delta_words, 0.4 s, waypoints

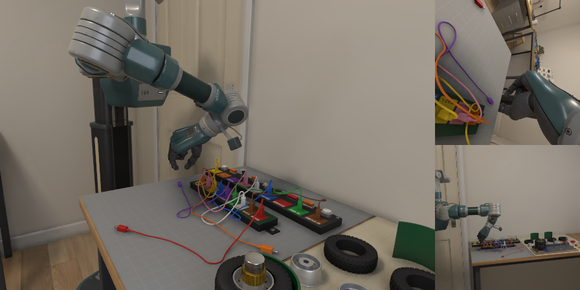R -94 226 741, -19 84 51, -94 -1 -35, 7, tips 15 31 125, 15 62 125, 6 44 74, -10 40 66, -21 39 59. Base. Camera 293, 1 21 98, 100 -3 0

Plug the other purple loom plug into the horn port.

R left 1 down 24 near 2 tipaway 8 cw 4 tipleft 2 open 1t500500500i500501501m500500500r500500500l500500499 B500500500
